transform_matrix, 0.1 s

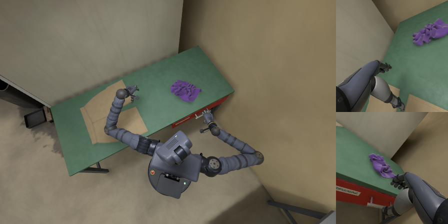R 484 -133 920, 34 20 -92, 80 45 39, 66, tips 15 6 125, 21 87 125, 4 87 125, -12 87 122, -28 89 109. L 432 459 1077, 0 0 -100, -100 0 0, 96, tips 15 12 123, 21 -106 124, 4 -106 125, -13 -107 122, -28 -104 102. Base. Camera -65 38 2183, 37 10 -92, 30 -95 1
right matrix: -0.493 0.800 0.342 0.484 0.870 0.451 0.198 -0.133 0.004 0.395 -0.919 0.920; gripper: 0.066; thumb: 0.015 0.006 0.125; index: 0.021 0.087 0.125; middle: 0.004 0.087 0.125; ring: -0.012 0.087 0.122; little: -0.028 0.089 0.109
left matrix: 0.001 -1.000 0.000 0.432 -1.000 -0.001 -0.002 0.459 0.002 0.000 -1.000 1.077; gripper: 0.096; thumb: 0.015 0.012 0.123; index: 0.021 -0.106 0.124; middle: 0.004 -0.106 0.125; ring: -0.013 -0.107 0.122; little: -0.028 -0.104 0.102
base: 0.000 0.000 0.000

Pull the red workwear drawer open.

right matrix: -0.531 0.766 0.364 0.497 0.848 0.474 0.239 -0.145 0.011 0.435 -0.900 0.903; gripper: 0.060; thumb: 0.015 0.008 0.125; index: 0.021 0.085 0.125; middle: 0.004 0.084 0.125; ring: -0.012 0.085 0.122; little: -0.028 0.087 0.109
left matrix: 0.001 -1.000 0.000 0.432 -1.000 -0.001 -0.001 0.459 0.001 0.000 -1.000 1.078
